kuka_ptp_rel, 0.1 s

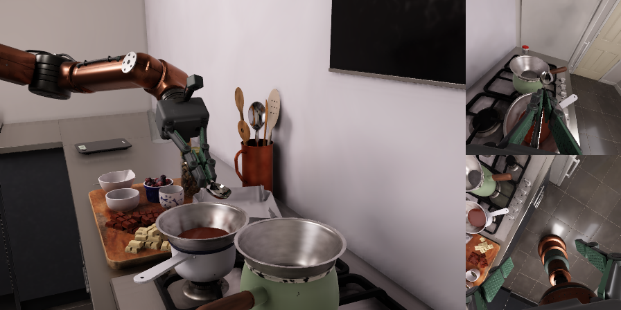R joints 99 35 -71 80 -77 97 -114, 510 24 1312, 0 0 -100, 0 -100 0, 138. L joints 27 64 -21 93 97 -46 -35, 693 375 1136, 60 -59 -54, -70 -72 0, 6. Torso joints 591. Camera 1047 -319 1388, -38 89 -27, 92 39 -2

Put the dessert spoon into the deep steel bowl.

L: PTP_REL {A1 1.65, A2 0.68, A3 -2.81, A4 0.91, A5 -3.50, A6 1.03, A7 6.03}
L: GRIP(0.5)
